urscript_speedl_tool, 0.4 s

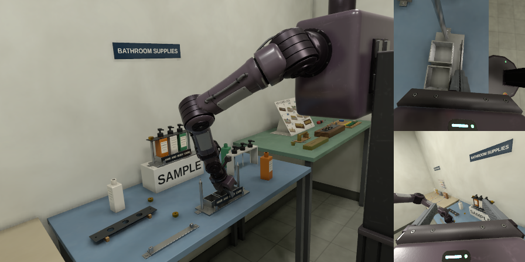R 396 4 1211, -99 7 -9, -8 12 99, 110. L 117 547 1071, 37 86 35, 68 1 -73, 1. Base. Camera 589, -1 22 98, 100 7 0

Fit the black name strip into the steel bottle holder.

speedl(in_tool([0.000, 0.000, -0.001, 0.00, 0.00, 0.00]), a=5) # right
rq_move(0) # right
speedl(in_tool([-0.014, -0.004, 0.007, 0.00, 0.05, 0.01]), a=5) # left
rq_move(255) # left
set_base([0.000, 0.000, 0.000])
